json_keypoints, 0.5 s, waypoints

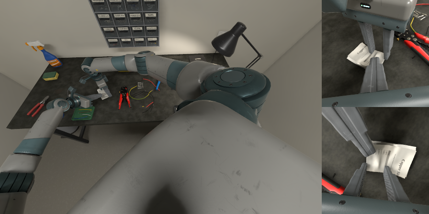R 734 -150 13, 1 0 -100, 97 -26 1, 41. L 726 -88 54, 26 -72 -64, -94 -34 0, 0. Camera 98 -49 692, 32 -36 -87, -74 -67 0
{"right": {"points": [733.2, -150.4, 133.2, 704.6, -142.2, 12.9, 763.8, -157.9, 13.4]}, "left": {"points": [695.1, -1.1, 131.1, 716.6, -91.3, 54.4, 735.4, -84.6, 54.3]}}

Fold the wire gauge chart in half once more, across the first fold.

{"right": {"points": [732.8, -150.0, 121.0, 702.1, -142.3, 1.1, 762.7, -158.8, 1.0]}, "left": {"points": [694.9, -4.4, 104.1, 716.3, -94.6, 27.3, 735.1, -87.8, 27.2]}}
